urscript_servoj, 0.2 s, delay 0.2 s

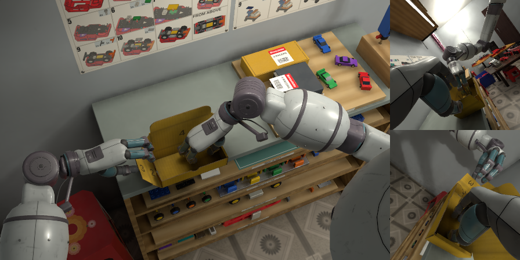R joints 72 27 -57 102 70 -69 -41, 647 73 824, 15 4 -99, -10 100 2, 34, tips 21 31 154, 30 85 155, 6 84 155. L joints 39 47 -9 99 121 -73 -75, 623 253 901, 12 -63 -77, -7 77 -64, 42, tips 21 -28 153, 30 -90 154, 6 -90 154. Torso joints 445. Base. Camera 62 267 1863, 53 -16 -83, -28 -96 0
servoj([1.2598, 0.4727, -0.9934, 1.7861, 1.2227, -1.2111, -0.7088]) # right
rq_move(183) # right
set_thumb([0.021, 0.031, 0.154]) # right
set_index([0.030, 0.085, 0.155]) # right
set_middle([0.006, 0.084, 0.155]) # right
servoj([0.6868, 0.8153, -0.1603, 1.7264, 2.1041, -1.2661, -1.3171]) # left
rq_move(166) # left
set_thumb([0.021, -0.028, 0.153]) # left
set_index([0.030, -0.090, 0.154]) # left
set_middle([0.006, -0.090, 0.154]) # left
set_torso([0.445])
set_base([0.000, 0.000, 0.0000])

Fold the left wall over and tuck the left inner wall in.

servoj([1.2511, 0.4721, -0.9997, 1.7735, 1.2177, -1.2037, -0.7206]) # right
rq_move(179) # right
set_thumb([0.023, 0.030, 0.154]) # right
set_index([0.030, 0.086, 0.156]) # right
servoj([0.6774, 0.9230, -0.1443, 1.7212, 2.0232, -1.3139, -1.3773]) # left
rq_move(162) # left
set_thumb([0.022, -0.026, 0.153]) # left
